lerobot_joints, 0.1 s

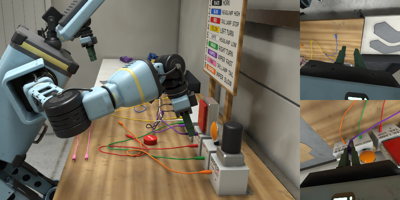R joints 143 84 -93 99 83 -90 36, 496 -553 154, 34 -12 -93, 37 93 1, 10. L joints 155 88 -85 125 112 -104 13, 366 393 217, 23 -14 -96, 50 87 0, 26. Torso joints 337. Base. Camera 78 -1334 519, 33 90 -30, 94 -33 3
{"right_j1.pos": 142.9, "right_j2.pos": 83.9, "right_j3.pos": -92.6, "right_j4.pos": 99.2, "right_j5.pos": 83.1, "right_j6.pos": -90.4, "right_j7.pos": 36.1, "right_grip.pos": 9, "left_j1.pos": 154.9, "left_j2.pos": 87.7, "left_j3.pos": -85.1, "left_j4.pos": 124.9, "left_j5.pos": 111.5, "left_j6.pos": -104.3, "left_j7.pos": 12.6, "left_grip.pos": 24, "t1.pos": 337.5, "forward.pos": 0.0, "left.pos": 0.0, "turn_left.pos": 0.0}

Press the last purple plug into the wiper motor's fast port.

{"right_j1.pos": 142.9, "right_j2.pos": 83.9, "right_j3.pos": -92.6, "right_j4.pos": 99.2, "right_j5.pos": 83.1, "right_j6.pos": -90.4, "right_j7.pos": 36.0, "right_grip.pos": 0, "left_j1.pos": 154.9, "left_j2.pos": 87.6, "left_j3.pos": -85.1, "left_j4.pos": 124.9, "left_j5.pos": 111.5, "left_j6.pos": -104.3, "left_j7.pos": 12.7, "left_grip.pos": 24, "t1.pos": 337.5, "forward.pos": 0.2, "left.pos": 0.0, "turn_left.pos": 0.0}
